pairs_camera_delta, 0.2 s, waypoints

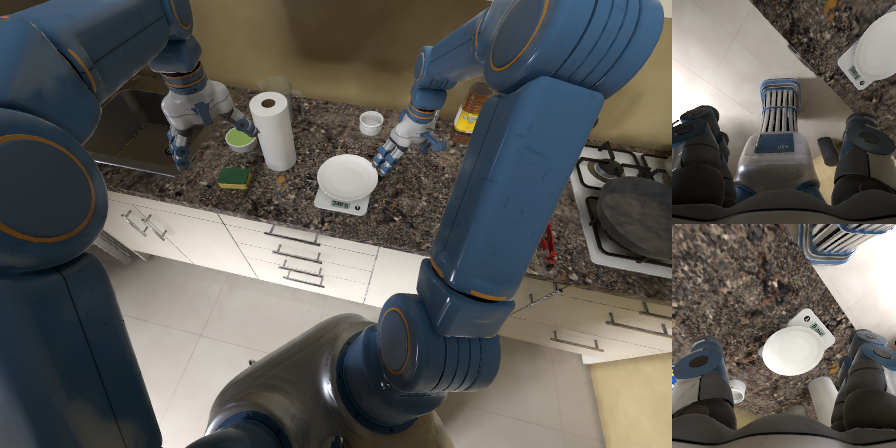R 171 -169 717, -9 56 82, -86 37 -34, 115, tips 0 -72 116, 15 70 117, -15 70 117. L -227 -155 542, 0 53 85, 85 -45 28, 115, tips 0 72 116, 15 -71 117, -15 -71 117. Camera 758, 0 -53 -85

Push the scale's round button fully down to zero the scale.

R: position x=-75 y=+47 z=+47 rotation rx=-2.5 ry=-3.4 rz=+4.3 | L: position x=+0 y=+0 z=+0
